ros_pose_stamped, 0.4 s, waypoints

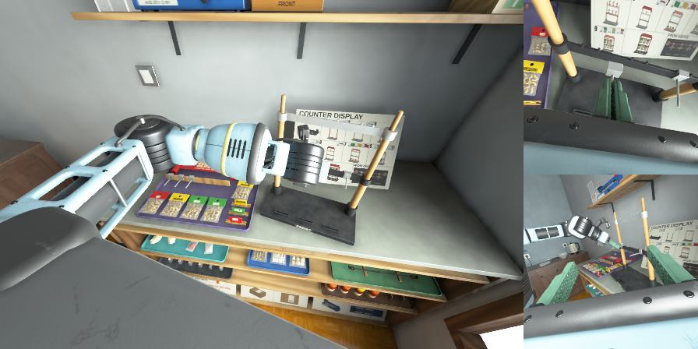R 362 -366 293, 40 90 18, 91 -40 -1, 101. L 549 60 219, 73 2 -69, 3 -100 -1, 3. Base. Head 21 42. Camera 112 29 584, 69 26 -67, 35 -94 0
right_pose: {position: {x: 0.3618, y: -0.3658, z: 0.2935}, orientation: {x: -0.536, y: -0.347, z: -0.644, w: 0.422}}
right_gripper: {position: 0.1010}
left_pose: {position: {x: 0.5486, y: 0.0596, z: 0.2193}, orientation: {x: -0.918, y: -0.011, z: -0.396, w: 0.008}}
left_gripper: {position: 0.0027}
base: {forward: 0.0000, left: 0.0000, turn_left: 0.000}
head: {pan: 0.362, tilt: 0.734}

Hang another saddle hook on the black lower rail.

left_pose: {position: {x: 0.5836, y: 0.0191, z: 0.2197}, orientation: {x: -0.918, y: 0.007, z: -0.397, w: -0.003}}
left_gripper: {position: 0.0000}
base: {forward: 0.0002, left: 0.0003, turn_left: 0.000}
